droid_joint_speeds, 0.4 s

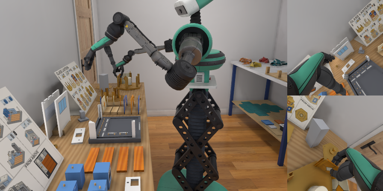R joints 68 54 -73 58 85 -41 -10, 632 -421 98, 5 -1 -100, 98 18 5, 17, tips 15 30 124, 24 62 125, 6 63 125, -10 40 65, -22 40 58. L joints 5 67 32 117 67 -97 19, 398 447 336, -1 0 -100, -99 -14 1, 96, tips 15 12 123, 21 -106 124, 4 -106 125, -13 -107 122, -28 -104 102. Torso joints 373. Base. Camera -20 1393 513, 23 -93 -30, -97 -23 -2

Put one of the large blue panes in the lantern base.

[0.10, 0.06, -0.04, 0.08, 0.00, -0.07, 0.06, 0.83, 0.000, 0.000, 0.000, 0.000, 0.000, 0.000, 0.000, 0.000, 0.000, 0.000, 0.000, 0.000, 0.000, 0.000, 0.000, 0.00, 0.00, 0.00, 0.00, 0.00, 0.00, 0.00, 0.00, 0.000, 0.000, 0.000, 0.000, 0.000, 0.000, 0.000, 0.000, 0.000, 0.000, 0.000, 0.000, 0.000, 0.000, 0.000, -0.001, 0.000, 0.000, 0.000]
